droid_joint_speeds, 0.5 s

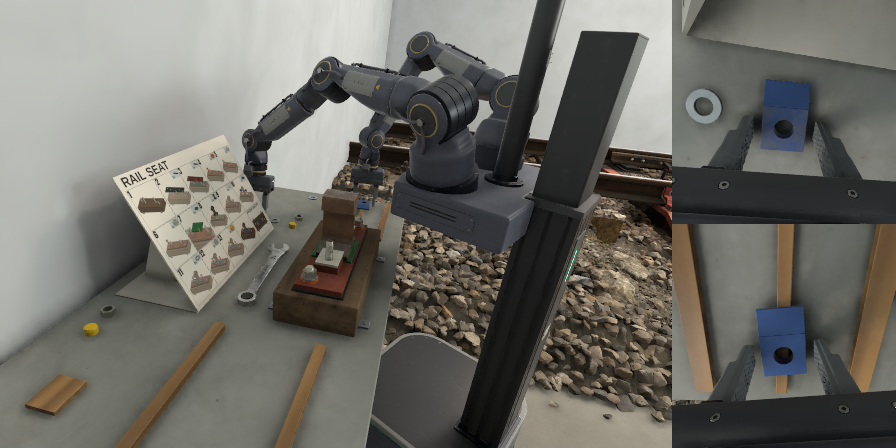R joints -1 71 7 97 -66 29 -60, 445 -88 21, 0 1 -100, 80 60 1, 55. L joints -7 89 -44 47 21 54 114, 612 261 13, -9 13 -99, 83 55 0, 56. Torso joints 582. Base. Camera -324 949 514, 59 -69 -42, -73 -68 8

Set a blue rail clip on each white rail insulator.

[0.00, 0.00, 0.00, 0.00, 0.00, 0.00, -0.01, 1.00, 0.00, 0.00, 0.00, -0.01, 0.00, 0.01, 0.00, 0.95, 0.000, 0.000, 0.000, 0.000]
